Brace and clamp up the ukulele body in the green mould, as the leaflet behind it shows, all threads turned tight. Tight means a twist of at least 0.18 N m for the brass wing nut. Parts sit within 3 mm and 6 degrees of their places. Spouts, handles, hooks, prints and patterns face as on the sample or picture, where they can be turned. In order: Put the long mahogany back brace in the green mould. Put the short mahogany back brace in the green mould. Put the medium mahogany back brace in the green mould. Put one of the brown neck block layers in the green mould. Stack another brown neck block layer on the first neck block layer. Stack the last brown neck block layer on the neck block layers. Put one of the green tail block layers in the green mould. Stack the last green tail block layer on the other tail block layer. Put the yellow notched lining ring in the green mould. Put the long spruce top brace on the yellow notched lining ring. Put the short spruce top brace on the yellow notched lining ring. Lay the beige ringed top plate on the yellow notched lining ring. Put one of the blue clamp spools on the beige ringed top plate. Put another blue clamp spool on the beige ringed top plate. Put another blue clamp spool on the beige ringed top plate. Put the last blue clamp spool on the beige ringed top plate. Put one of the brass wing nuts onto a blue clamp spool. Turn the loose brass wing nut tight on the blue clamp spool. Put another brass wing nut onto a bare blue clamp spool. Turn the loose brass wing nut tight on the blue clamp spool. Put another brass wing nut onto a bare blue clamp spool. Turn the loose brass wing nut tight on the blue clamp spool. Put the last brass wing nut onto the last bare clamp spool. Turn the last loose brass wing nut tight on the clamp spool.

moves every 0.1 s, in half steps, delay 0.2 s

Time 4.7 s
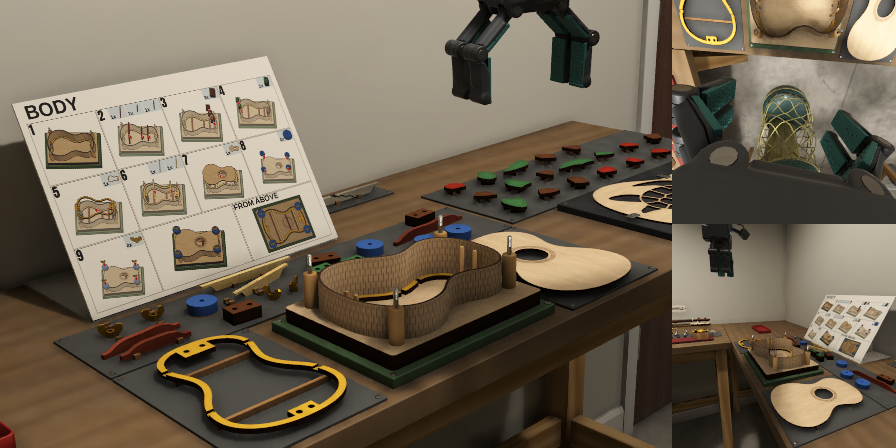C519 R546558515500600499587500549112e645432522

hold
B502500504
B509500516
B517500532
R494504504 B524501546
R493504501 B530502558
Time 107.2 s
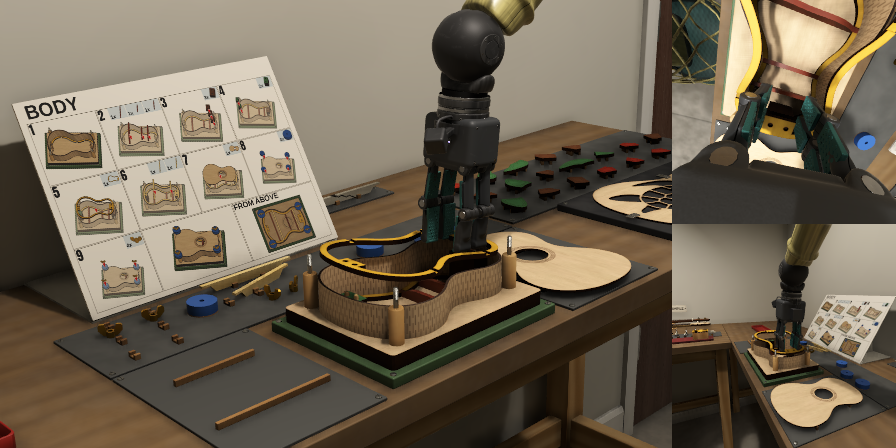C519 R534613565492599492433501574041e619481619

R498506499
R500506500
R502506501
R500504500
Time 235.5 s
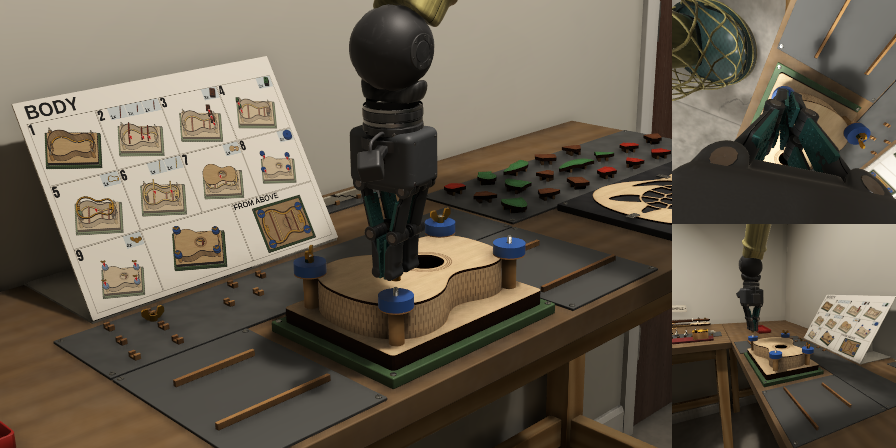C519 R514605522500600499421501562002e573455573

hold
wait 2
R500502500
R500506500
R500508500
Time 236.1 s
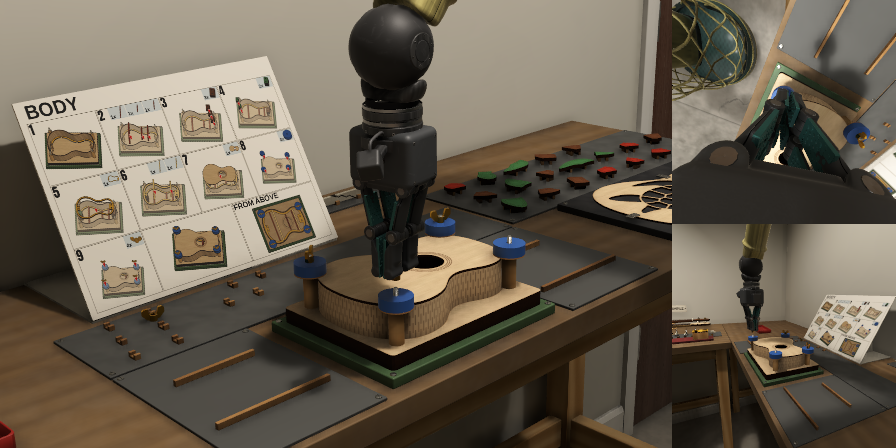C519 R514605522500600499421501562002e573455574

R500510500
R501510498
R501510498
R500510500
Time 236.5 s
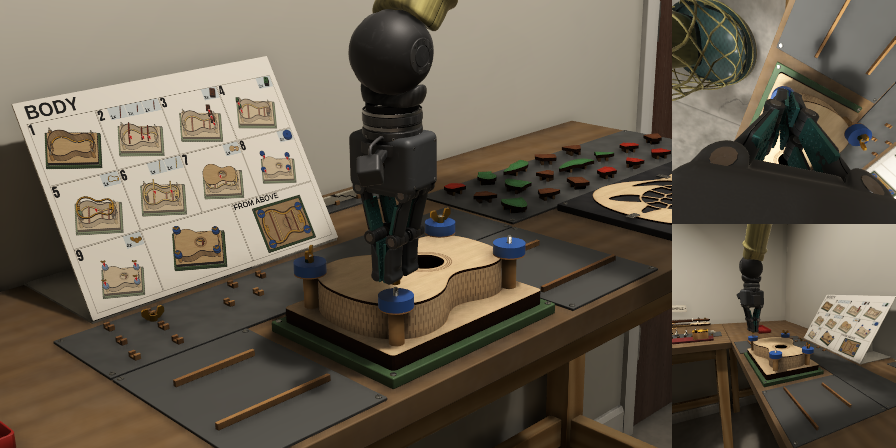C519 R514607522500600499421501562002e572456573

R498510499
hold
R500504500
hold
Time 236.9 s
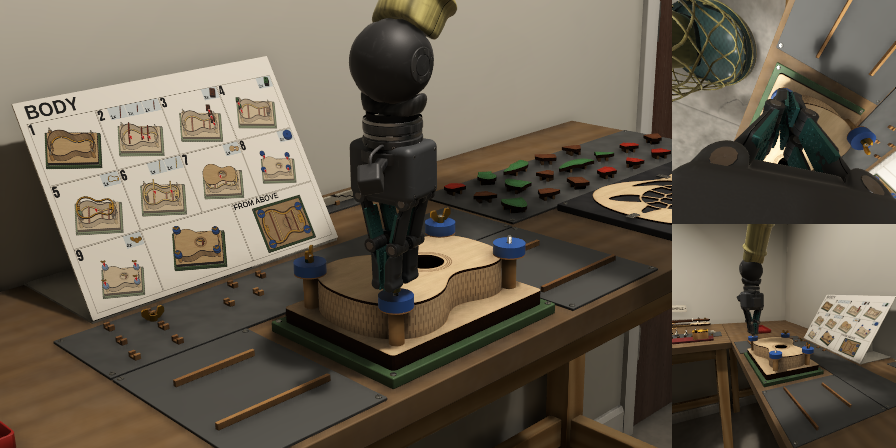C519 R514609522500600499421501562002e570457572

hold
R500504500500544500500
R500504500500590500500e486466436
R501504498501606498500
R501504498501608498500
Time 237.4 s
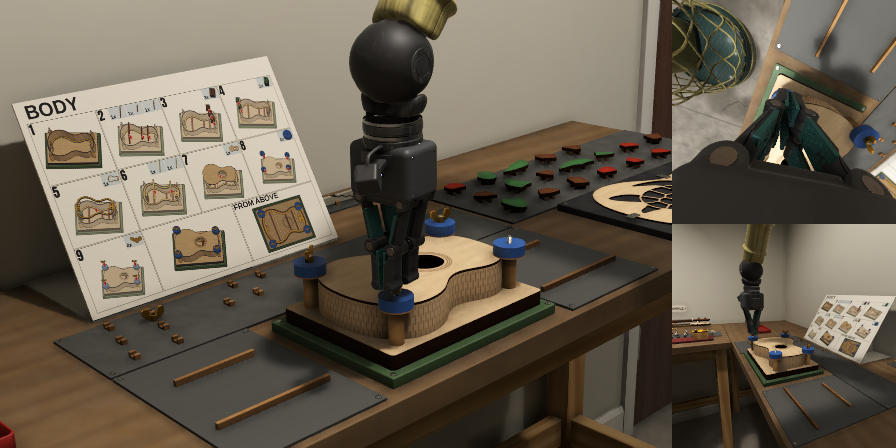C519 R514609522500600499429501571002e569455570

R501504498501608498500
R501506498501608498500
R502506496501608498500e484478417
R504506497501608498500
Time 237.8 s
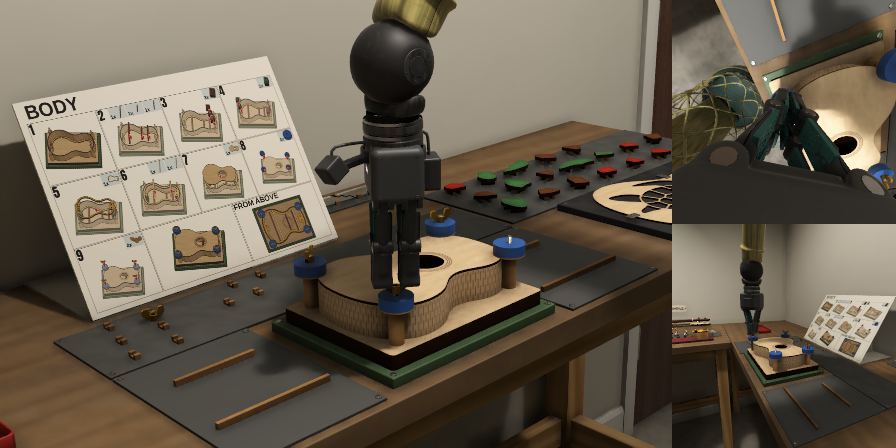C519 R513609522500600499501501600002e567447553

R504506497499608497500
R504506497499602497510
R504506497499566497507
hold
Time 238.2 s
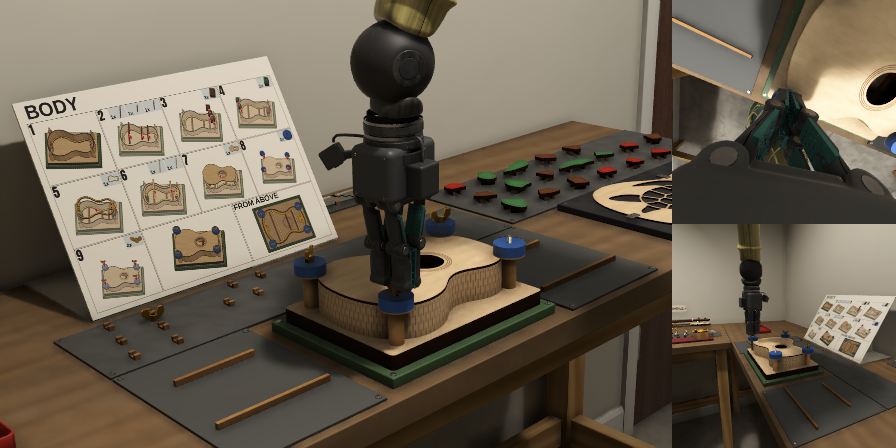C519 R513608522499600499572501569002e565442535

hold
R499496502
R501484498
R501474498499500497487
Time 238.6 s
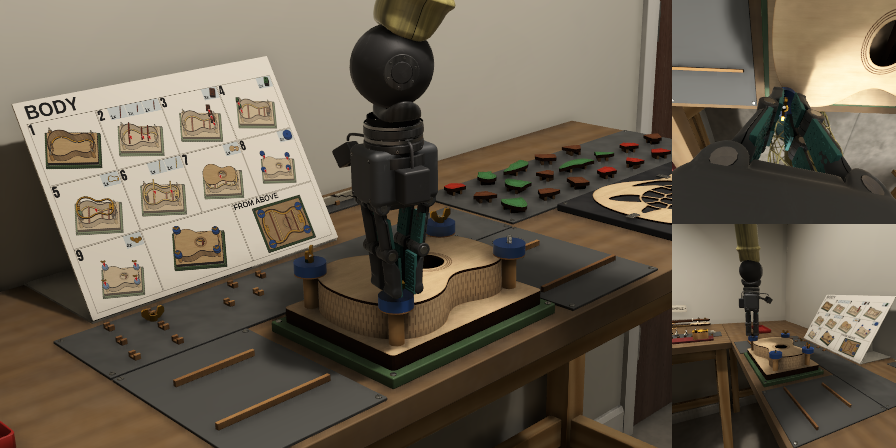C519 R514609522500600499589500546013e563442530

R504478500490500493500
R508488502480500491500
R512496503473502487500e522536641
R514496502468500483500e525550652
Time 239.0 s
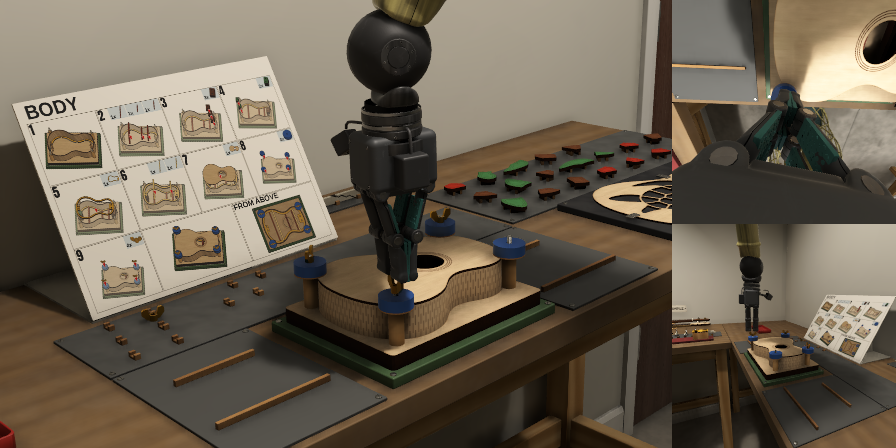C519 R514605522502600496589500546000e567440535

R513494502467500482500e525558643
R513492500467500485500e526562627
R513492502469500485500
R511498501475500488500
